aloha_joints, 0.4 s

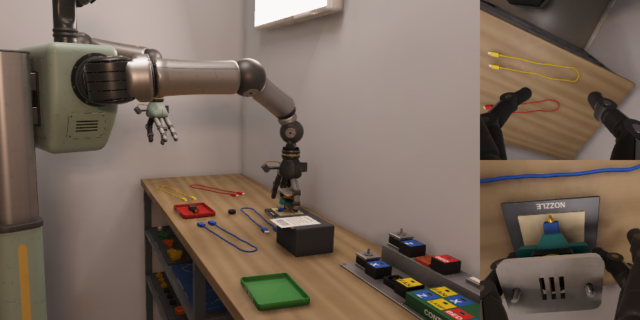R joints 95 23 -121 57 -66 20 61, 672 -259 49, 1 2 -100, 41 91 2, 87, tips 0 -58 145, 23 84 142, 0 47 146, -23 84 142. L joints 127 50 -124 110 -77 20 56, 501 301 211, 0 0 -100, -1 100 0, 70, tips 0 44 145, 23 -102 129, 0 -43 147, -23 -103 129. Torso joints 770. Base. Camera -401 -1272 431, 64 75 -16, 76 -64 2
[2.208, 0.864, -2.168, 1.915, -1.349, 0.341, 0.977, 0.55, 0.000, 0.044, 0.145, 0.023, -0.102, 0.129, 0.000, -0.043, 0.147, -0.023, -0.103, 0.129, 1.662, 0.398, -2.115, 0.991, -1.153, 0.350, 1.068, 0.69, 0.000, -0.058, 0.145, 0.023, 0.084, 0.142, 0.000, 0.047, 0.146, -0.023, 0.084, 0.142, 0.770, 0.000, 0.000, 0.000]

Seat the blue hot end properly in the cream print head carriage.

[2.208, 0.864, -2.168, 1.916, -1.349, 0.341, 0.977, 0.56, 0.000, 0.044, 0.145, 0.023, -0.103, 0.129, 0.000, -0.043, 0.147, -0.023, -0.103, 0.129, 1.664, 0.410, -2.112, 1.005, -1.154, 0.344, 1.069, 0.76, 0.000, -0.058, 0.145, 0.023, 0.101, 0.130, 0.000, 0.054, 0.146, -0.023, 0.101, 0.130, 0.770, 0.000, 0.000, 0.000]
